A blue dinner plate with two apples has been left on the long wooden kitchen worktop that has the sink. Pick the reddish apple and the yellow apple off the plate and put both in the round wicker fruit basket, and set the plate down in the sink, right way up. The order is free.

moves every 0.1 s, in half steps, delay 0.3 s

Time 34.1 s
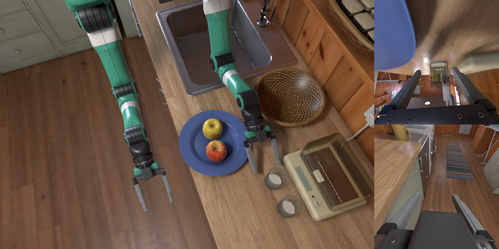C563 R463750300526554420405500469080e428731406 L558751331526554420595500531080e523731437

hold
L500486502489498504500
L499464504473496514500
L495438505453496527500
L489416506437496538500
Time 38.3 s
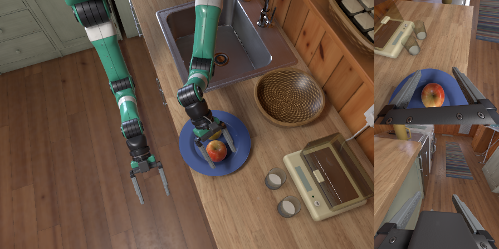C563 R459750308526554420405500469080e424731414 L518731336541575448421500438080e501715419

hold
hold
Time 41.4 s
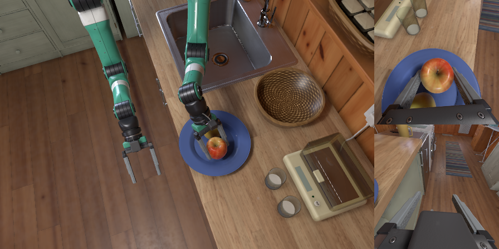C563 R451750324526554420405500469080e416731430 L515744346537580453422500438071e498713432

hold
hold
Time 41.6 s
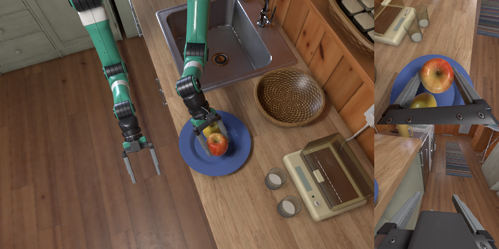C563 R451750324526554420405500469080e416731430 L516736346539577450422499438071e497713431

hold
hold
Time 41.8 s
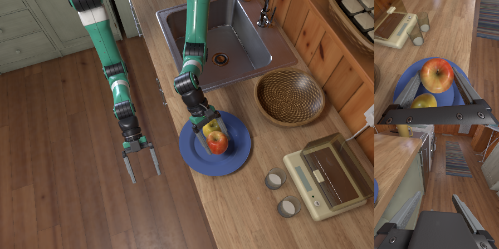C563 R451750324526554420405500469080e416731430 L516733346540576449421500438071e497712431

hold
hold
L500500498
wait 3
L524498516500494500500
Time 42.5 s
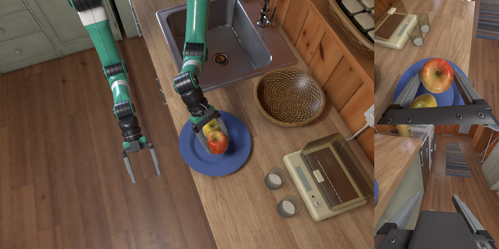C563 R451750324526554420405500469080e416731430 L516733346541576449422500438071e496712431

L551498533500488500500
L582500552500480500500
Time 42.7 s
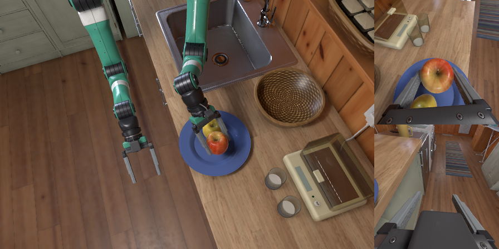C563 R451750324526554420405500469080e416731430 L516733346541575449422500438071e496712431

L601500564500474500500
L612498569500470500500
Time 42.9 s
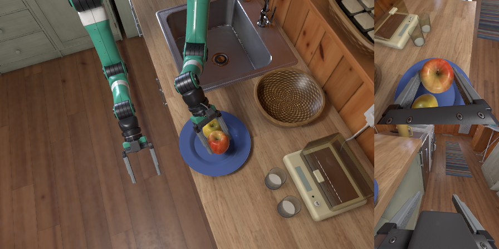C563 R451750324526554420405500469080e416731430 L518733347542575449423500436071e497713431

L614498572500470498500
L613500574502470498500
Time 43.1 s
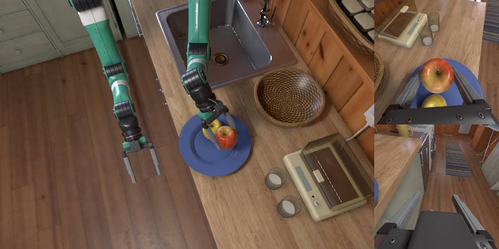C563 R451750324527554420405500469080e416731430 L526733352545575452427499432071e500715433

L615498574502470498500
L615498574500468500500
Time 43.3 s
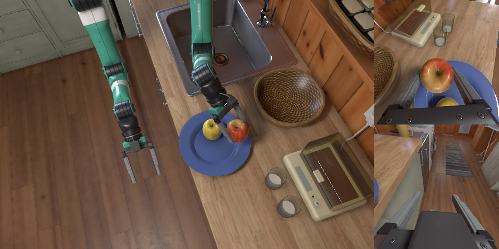C563 R451750324527554420405500469080e416731430 L537732358549576456434499425071e503717435

L615498574500470500500
L613498576500470500500
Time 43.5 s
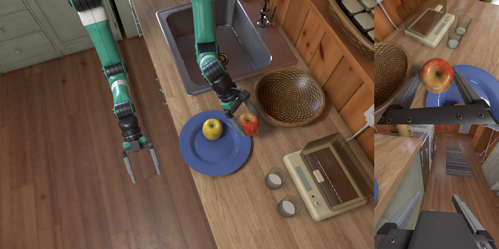C563 R451750324527554420405500469080e416731430 L547733365553576461441500419071e507719437

L613498574500470498500
L613498574500470498500
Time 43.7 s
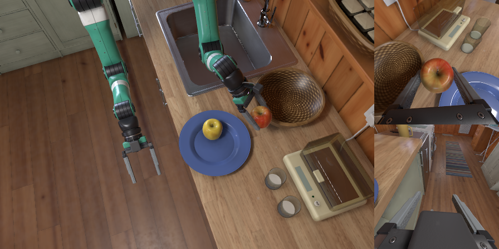C563 R451750324527554420405500469080e416731430 L558732372556576466449499414071e512720439

L613498574500470498500
L611500573500470500500
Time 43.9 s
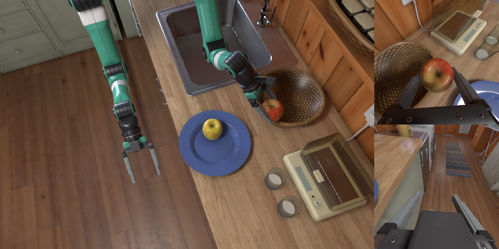C563 R451750324527554420405500469080e416731430 L569732379559576472457499410071e516720441

L606510570502470502500
L580542554503478507500
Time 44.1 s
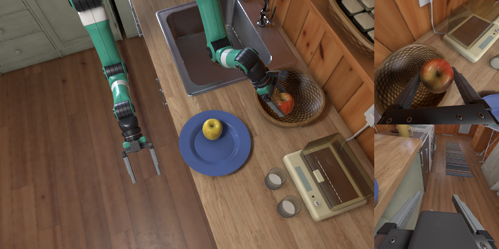C563 R451750324527554420405500469080e416731430 L579732385561576478466500406071e520720442

L553572537502486512500
L523588518502492514500
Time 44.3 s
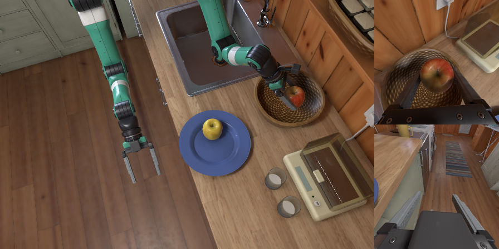C563 R451750324527554420405500469080e416731430 L590733392563576484475499403071e525720444

L507582507502496512500
L498562500
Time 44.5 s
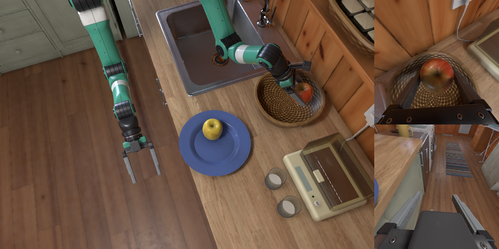C563 R451750324527554420405500469080e416731430 L597737397562578489482500402071e529719445

L496542499
L498522498
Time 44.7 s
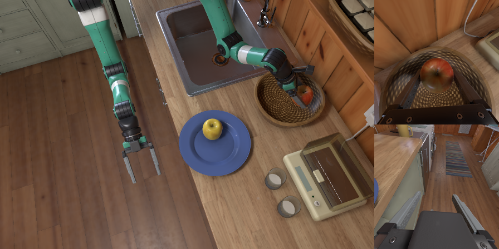C563 R451750324526554420405500469080e416731430 L599745399559581491485500401071e530720447

L498508498
hold
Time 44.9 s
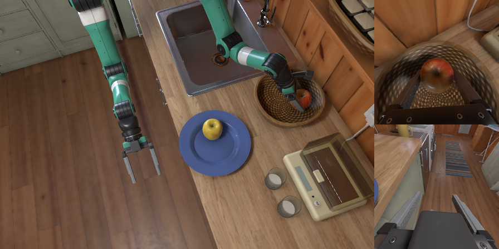C563 R451750324526554420405500469080e416731430 L599751399557582492485500401071e530720448

hold
hold
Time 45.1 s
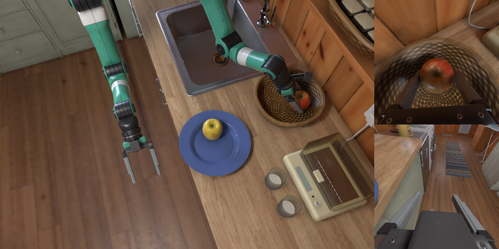C563 R451750324526554420405500469080e416731430 L599753398557582491485500401071e530721449

L500500500500500502510
hold
hold
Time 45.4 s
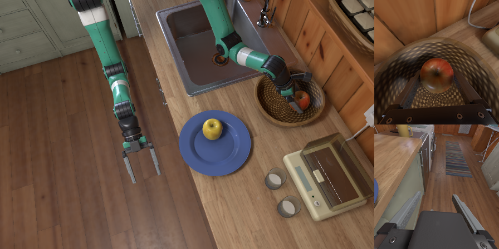C563 R451750324526554420405500469080e416731430 L599753398557582491485500401071e529721449

hold
L498496500500500498500
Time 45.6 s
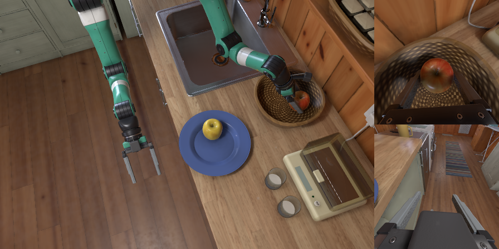C563 R451750324526554420405500469080e416731430 L599753398556582491485500401071e530721449

L494476501499500496500
L488450502499500492500
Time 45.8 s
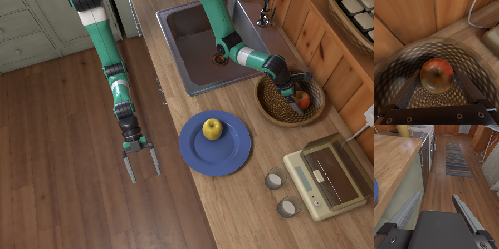C563 R451750324526554420405500469080e416731430 L599753398556582491485500401080e530721449

L480424501498502488500
L468412499498504486500
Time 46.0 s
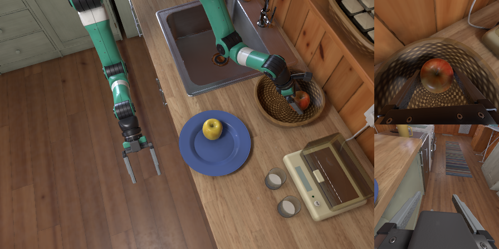C563 R451750324526554420405500469080e416731430 L599752398557582491485500401080e530721449

L441422490498512488500
L414444482499520492500
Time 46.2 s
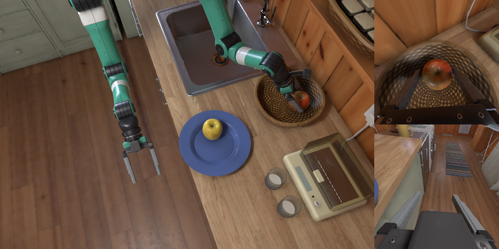C563 R451750324526554420405500469080e416731430 L597747399559580491485500401080e529721449

L391472472499530496500
L380490468499534496500
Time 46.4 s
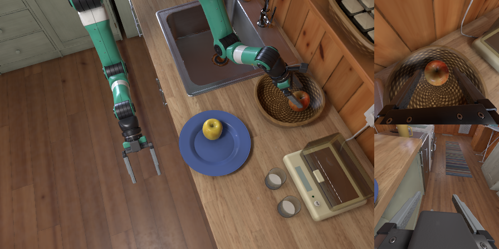C563 R451750324526554420405500469080e416731430 L594738398563577489483499401080e528721448

L374500465500536498500
L370502464500536498500
